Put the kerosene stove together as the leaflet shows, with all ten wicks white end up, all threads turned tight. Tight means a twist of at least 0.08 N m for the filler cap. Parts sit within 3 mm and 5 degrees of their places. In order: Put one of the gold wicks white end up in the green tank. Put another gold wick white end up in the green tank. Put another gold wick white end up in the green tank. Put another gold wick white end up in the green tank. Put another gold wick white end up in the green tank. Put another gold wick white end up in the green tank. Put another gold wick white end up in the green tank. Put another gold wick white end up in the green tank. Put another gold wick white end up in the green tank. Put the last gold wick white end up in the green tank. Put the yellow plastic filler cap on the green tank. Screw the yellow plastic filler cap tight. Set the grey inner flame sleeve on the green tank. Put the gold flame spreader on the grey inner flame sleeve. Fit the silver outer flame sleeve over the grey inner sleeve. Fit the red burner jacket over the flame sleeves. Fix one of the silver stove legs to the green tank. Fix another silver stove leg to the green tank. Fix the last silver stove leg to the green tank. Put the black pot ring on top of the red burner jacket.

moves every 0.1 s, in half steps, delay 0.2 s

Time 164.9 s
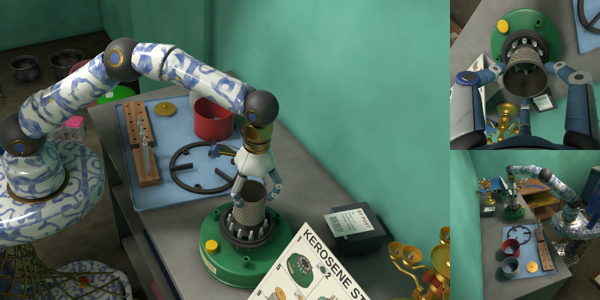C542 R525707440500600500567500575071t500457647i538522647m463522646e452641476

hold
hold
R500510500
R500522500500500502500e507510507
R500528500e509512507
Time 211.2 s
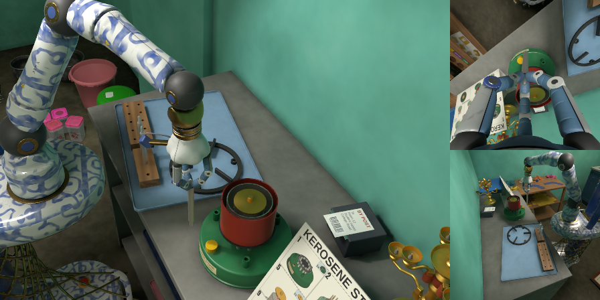C542 R493692430503600500560498580003t500490646i508505646m491505646e431622481

R591498462500520498500
R596504471498518498500
R582510478498516498500i485492491m514490490
R559518487500512498500
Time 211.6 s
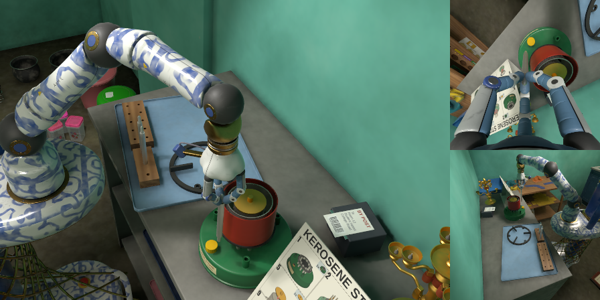C542 R512691420502600500572499570003t500490646i508505646m491505646e449637469

R535522493500508496500
R516522497
R502516500500502498500
R500508502t500513493i487492492m515490490
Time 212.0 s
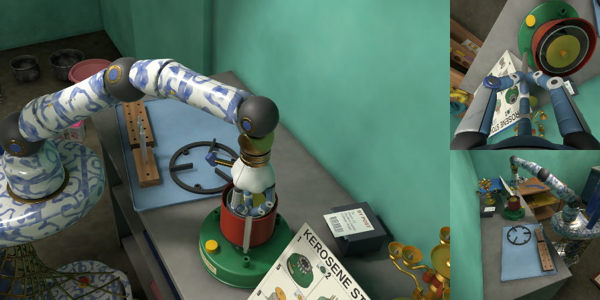C542 R523696417503600499577499564003t500490646i507505646m491504646e455645462

R500502502
R500500500
hold
hold
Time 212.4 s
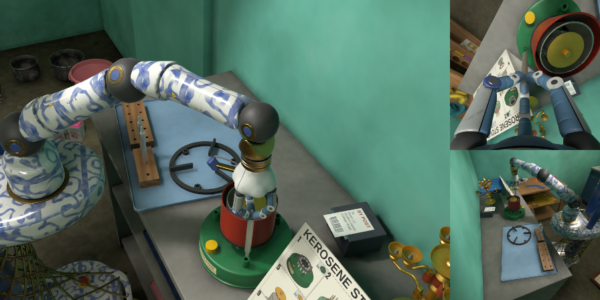C542 R523698417503600499577498563003t500490646i507505646m491504646e455645463

hold
R500504502500500502500
R502510504498500504500
R502516502
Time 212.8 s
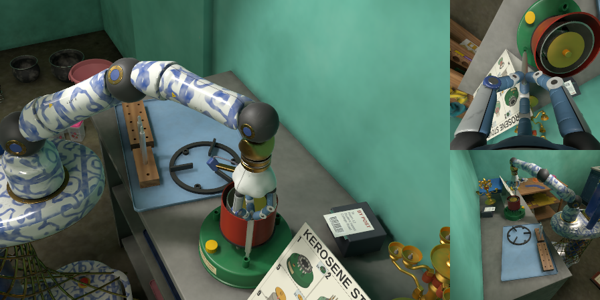C542 R523698417503600499577499563003t500490646i507505646m491504646e455646463

R500516502
R498508500i488491492
R500502500
hold
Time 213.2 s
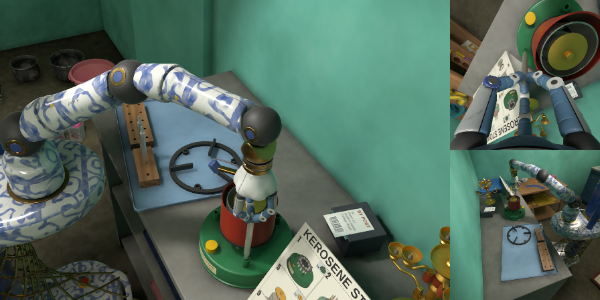C542 R523701417501600498577500563003t500490646i507505646m491504646e456647464

hold
R498508498
R498518498t500510495i491494494m512492493
R500520500500500502500t500503498i497498498m504497498
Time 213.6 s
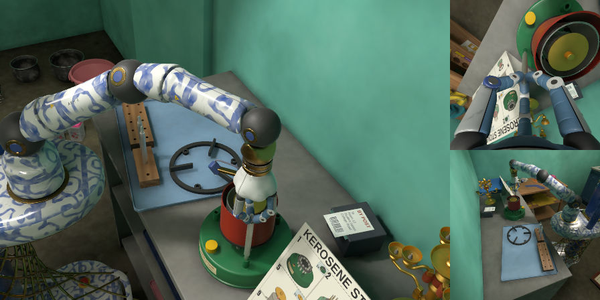C542 R523701417501600498577500563003t500490646i507504646m491504646e456647464

R500518500t500499500i501500500m499500500
R500512500t500499500i501501500m499501500
R500506500t500499500i501501500m499501500
Rt500498500i502501500m498501500
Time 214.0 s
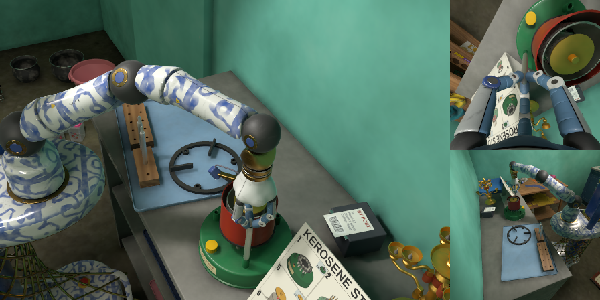C542 R523706417500600498577501563006t500488647i508505646m489505647e456648464

Rt500494500i506503500m495503500
hold
Rt500497500m497502500
R498496500i503501500
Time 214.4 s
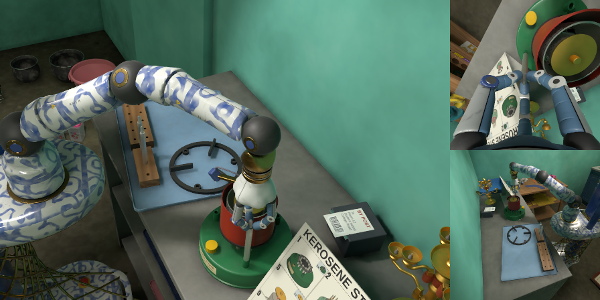C542 R523706417500600498577501563014t500484647i512507646m486507647e456648464

R498480500
R500464500e496500496
R498456502
R491456511502502500500
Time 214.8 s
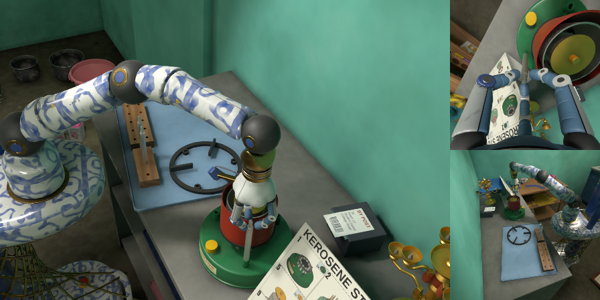C542 R523703417500600498577501563019t500482647i515508646m484508647e456647464

R475464532502504498500
R459476554504506496500
R446488571504508496500
R437500578506512497500e439440584
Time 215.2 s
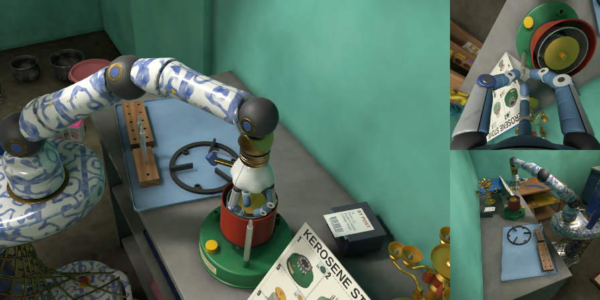C542 R520695422502600499579499562019t500482647i516509646m484508647e451639471

R435508582506512497500e433446576
R435510584506510497500e424448565
R435510582506510497500e419452554
R435510582506512497500e415456542
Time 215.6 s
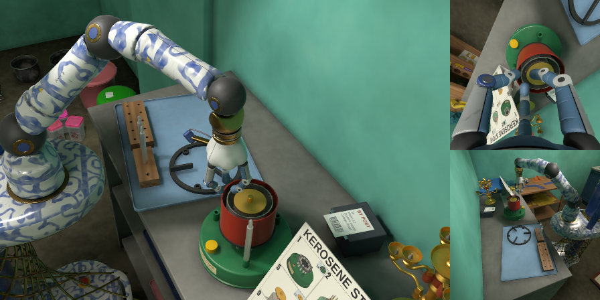C542 R506696439506600503583494555020t500482647i516509646m484508647e435626487

R435512582504512498500e411460532
R435512582504510498500e410462522
R437510582506510495500e407466513
R437510582506512497500e406470503
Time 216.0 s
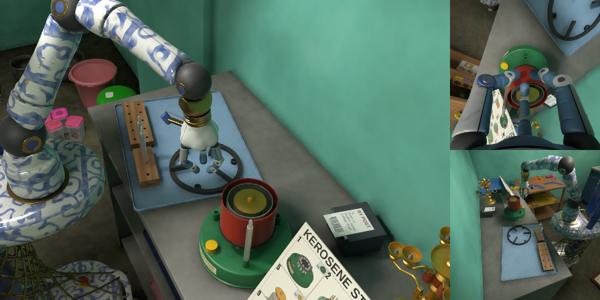C542 R492698457509599506587489548020t500482647i516509646m484508647e415617494

R435510584506512497500e410478500
R435512584506510497500e413488516
R435512584506510497500e420504544
R436510586506510495500e421518561
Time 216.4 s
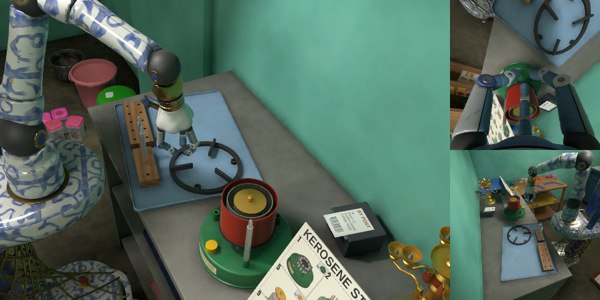C542 R478701475514599509591484539020t500482647i516509646m484508647e395612496

R438510586506510495500e418526566
R437510584506510495500e417534562
R437512584508510497500e413540556
R437514582508508497500e414544546
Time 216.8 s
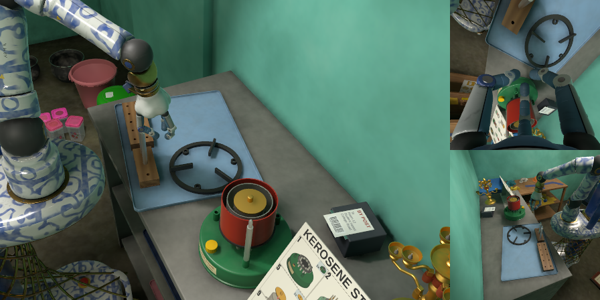C542 R464703493518598511593479530020t500482647i516509646m484508647e376617510

R444520571506508497500e423546541
R455524558504506498500e439544534
R473526537502504500500e466526519
R490524517e491508507
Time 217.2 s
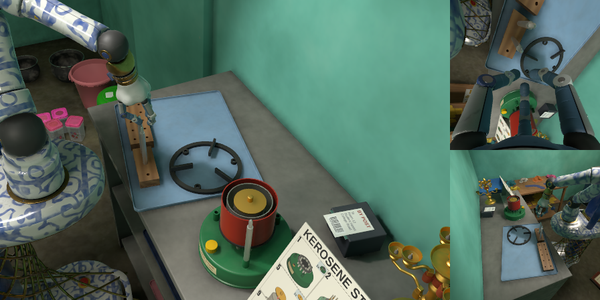C542 R451707510522597514594475523020t500482647i516509646m484508647e359628519

R496514504e502500502
R500504502
hold
hold
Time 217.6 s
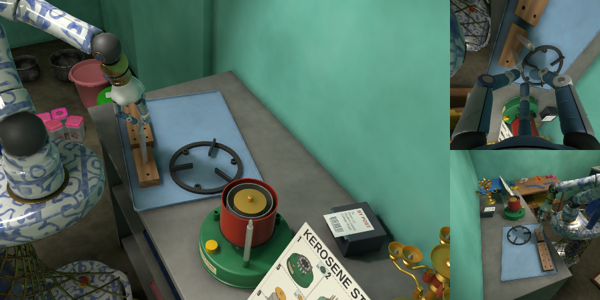C542 R449711513522596514594475521020t500482647i516509646m484508647e358629520

hold
R500512498502500500500t500502500i498499500m502500500
R500524498t500504498i496498498m505498498
R500532498t500501500i499500500m502499500
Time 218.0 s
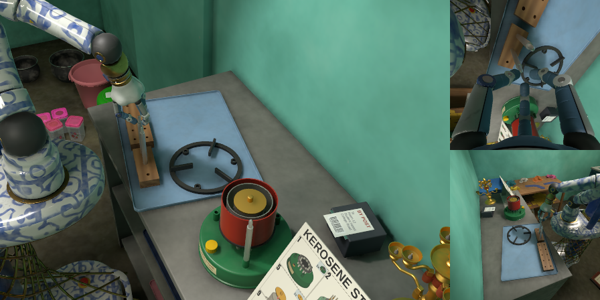C542 R449712513522596515594475521019t500483647i515508646m485509647e359628520

R500534500
R500530500t500499501
R500522500i500500501
R500512500
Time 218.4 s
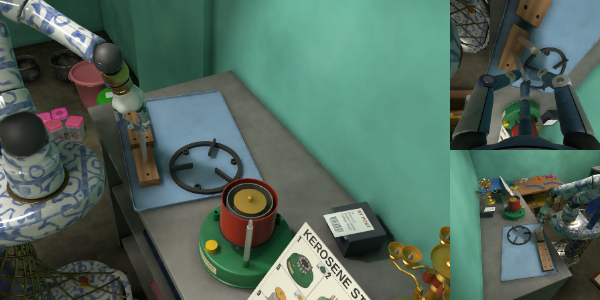C542 R449719513522596515594475521016t500484647i514508646m487508647e362627520

hold
hold
Rt500503500i497499500m502499500
Rt500506500i495497500m504498500
Rm504498500
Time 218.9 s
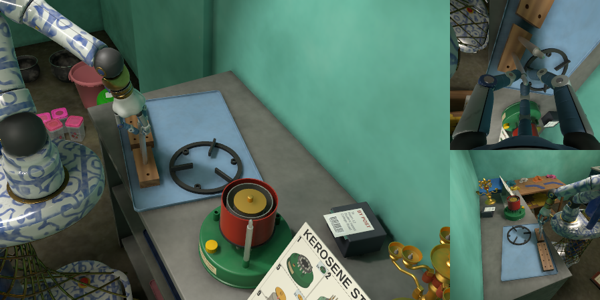C542 R449721513522596515594475521016t500484647i514508647m487508647e362627520

Rt500506500i495497500m505497500
Rt500502500i495497500m501499500
Rt500503498i496497497m504497497
Rt500508495i490494493m510494493
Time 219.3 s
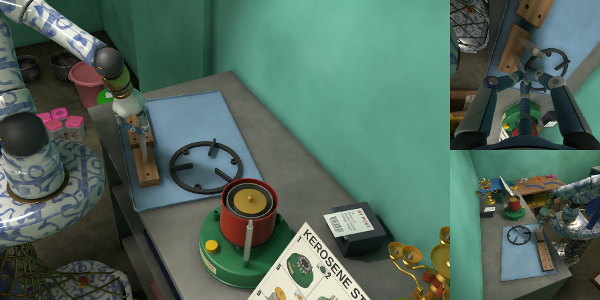C542 R449721513522596515594475521006t500489648i509505648m489506648e362627520

Rt500513492i485491489m516491489
R500496500t500513492i484491489m517491489
R500482500t500512493
R502466498t500512494m516490490
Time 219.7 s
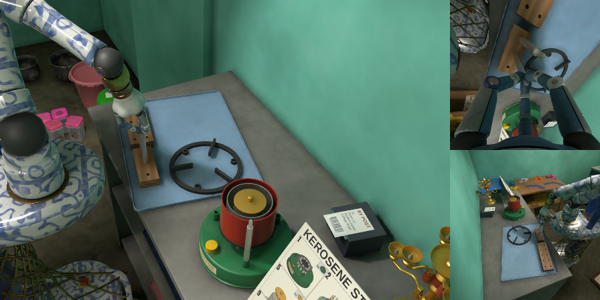C542 R449721513522596515594475521003t500491646i508504646m491506646e362627520

R506454495
R515450493500502500500i484492490
R541454482500508500500
R566458470500512500500
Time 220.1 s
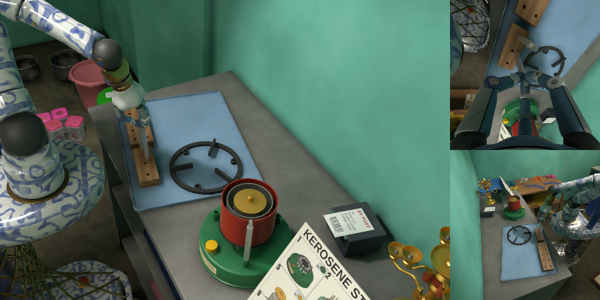C542 R450712512522596515595475521003t500491646i508504646m491506646e360627520

R583466462500516500500
R589472458500518500500
R590476458500518500500
R590478458500518500500e590494494
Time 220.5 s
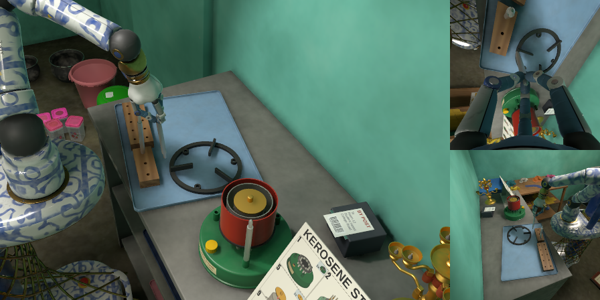C542 R467704505523596512596476510003t500491646i508505646m491506646e377623519

R590480458500518500500e590502496
R590480458500518498500e588508494
R590478458500516498500e588512494
R590478456500518498500e588518494
